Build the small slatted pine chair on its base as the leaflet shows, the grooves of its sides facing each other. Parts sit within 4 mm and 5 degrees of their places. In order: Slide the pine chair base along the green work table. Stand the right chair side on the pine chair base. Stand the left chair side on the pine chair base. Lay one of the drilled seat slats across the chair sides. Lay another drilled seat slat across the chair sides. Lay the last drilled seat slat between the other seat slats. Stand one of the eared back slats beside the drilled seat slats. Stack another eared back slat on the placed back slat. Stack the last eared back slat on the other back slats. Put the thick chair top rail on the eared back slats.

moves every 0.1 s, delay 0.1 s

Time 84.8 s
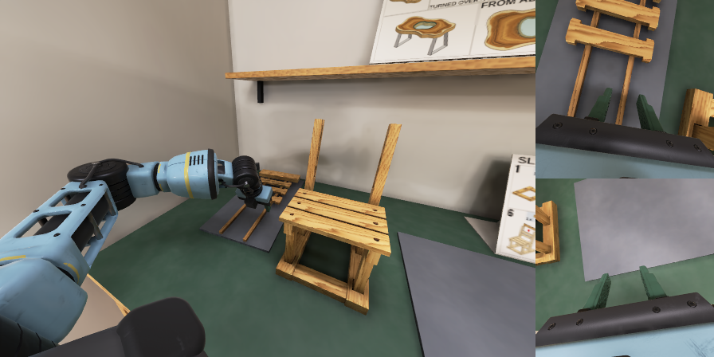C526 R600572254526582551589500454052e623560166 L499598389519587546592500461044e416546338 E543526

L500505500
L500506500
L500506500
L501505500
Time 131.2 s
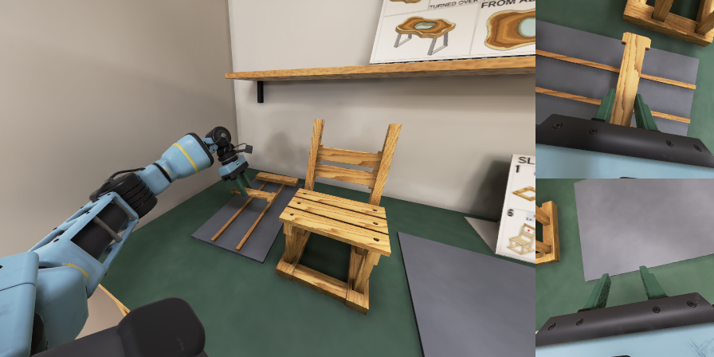C526 R600572254526582551589500454052e623560166 L487583396544589487461505408033e422555341 E543526

L511447496506501497500e507479503
L510447497505500497500
L509447497506500497500
L510448497506501498500
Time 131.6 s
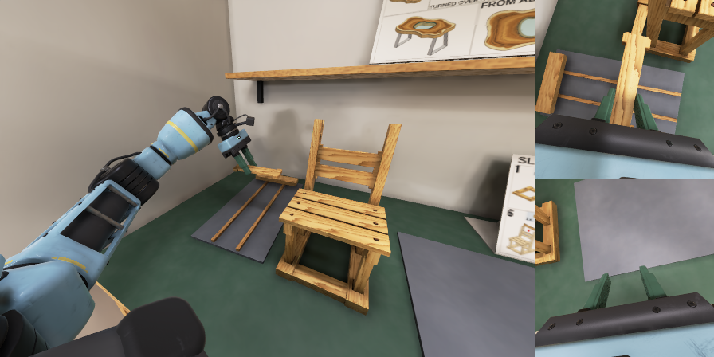C526 R600573254526582551589500454052e623560166 L491559394548588494461515409033e425547342 E543526

L510447497506500498500
L511447497505500497500
L511447497506500497500
L511447496506500497500
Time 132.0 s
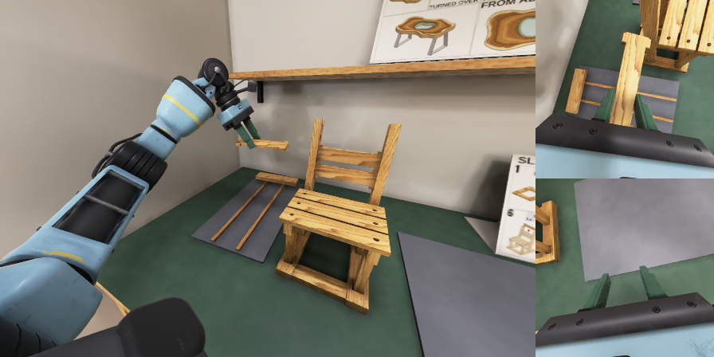C526 R600573254526582551589500454052e623560166 L496536393551586502462524411033e433536342 E543526

L512447496507501497500
L518449495510501496500
L524454493512500494500
L528463491514500493500
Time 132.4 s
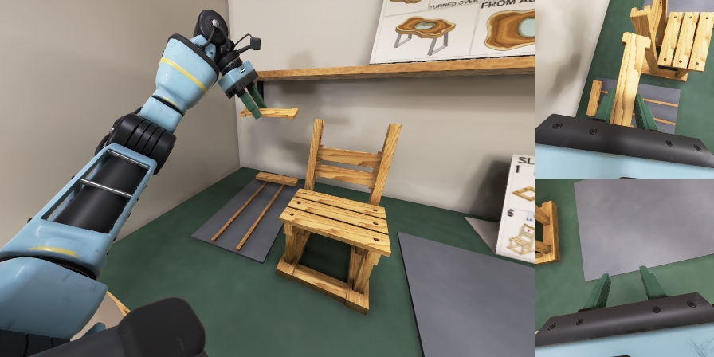C526 R600573254526582551589500454052e623560166 L502513392555583511462536415033e443523340 E543526

L531472490516501493500
L533481490517501492500
L533489490516501492500
L533495490516501492500
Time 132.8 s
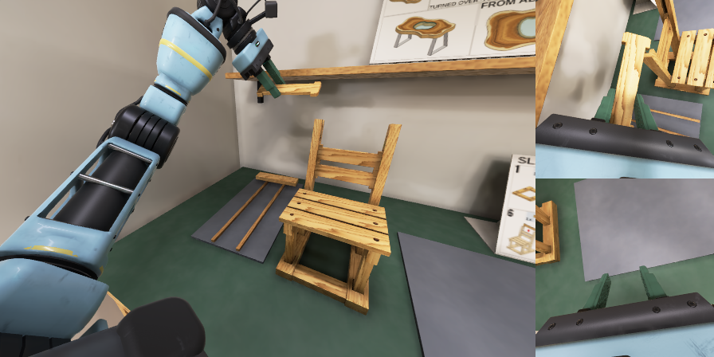C526 R600573254526582551589500454052e623560166 L515500387564572529467559427033e445521340 E543526

L533498490516501492500
L534501489516501492500
L533502489516501492500
L533503488517501492500
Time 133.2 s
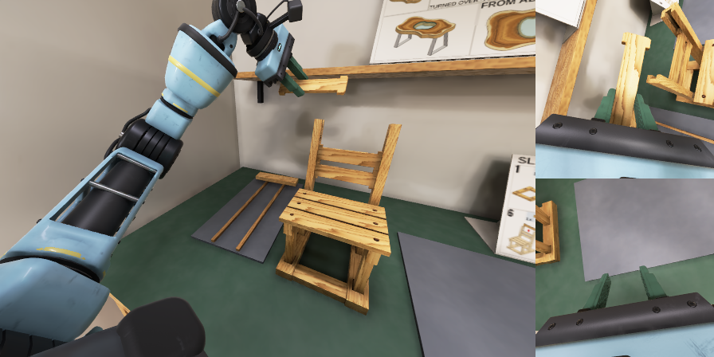C526 R600573254526582551589500454052e623560166 L530499383572555543474579444033e444528342 E543526

L533503488516501492500
L533504488516501492500
L532504488516501492500
L530507488515501493500
